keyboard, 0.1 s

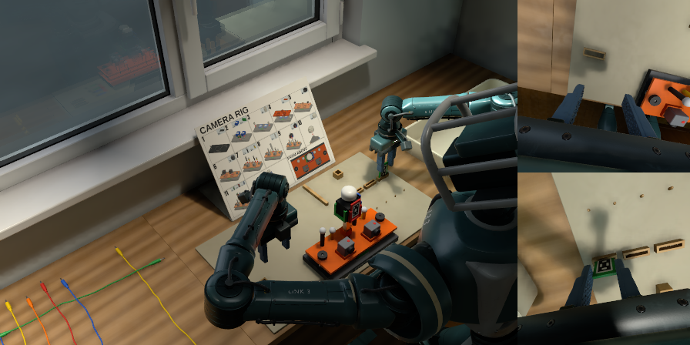R 334 1122 1307, 0 100 0, -79 0 -61, 33. L -14 1027 894, 0 100 0, 79 0 61, 58. Base. Camera 1188, -3 65 76, 100 5 0

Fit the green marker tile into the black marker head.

R> r2 x8
